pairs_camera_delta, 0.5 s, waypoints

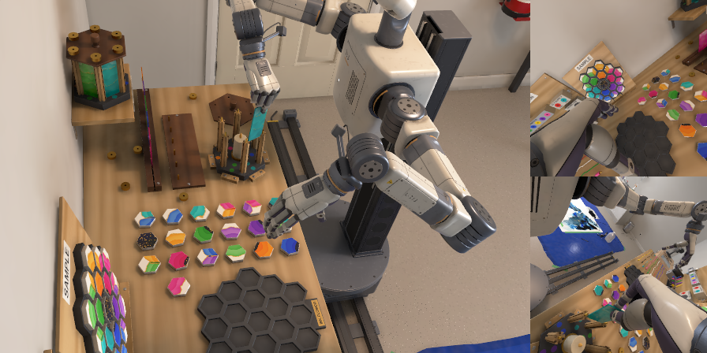R -8 -184 1447, -19 71 68, 57 65 -51, 0, tips 15 39 125, 17 52 126, 6 45 63, -10 43 56, -22 42 50. L 63 93 1129, -11 66 74, 97 -9 22, 96, tips 15 12 123, 21 -106 124, 4 -106 125, -13 -107 122, -28 -104 102. Base. Camera 1197, 11 -66 -74

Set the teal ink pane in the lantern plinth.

R: position x=-16 y=+46 z=+41 rotation rx=+2.8 ry=+3.7 rz=-2.9 thumb thumb_x=+2 thumb_y=+12 thumb_z=-4 index index_x=+1 index_y=-7 index_z=-3 middle middle_x=+0 middle_y=+0 middle_z=+0 ring ring_x=+0 ring_y=-1 ring_z=+0 little little_x=+0 little_y=+0 little_z=+0 | L: position x=+0 y=+0 z=+0 | base forward=+0 left=+0 turn_left=+0.0
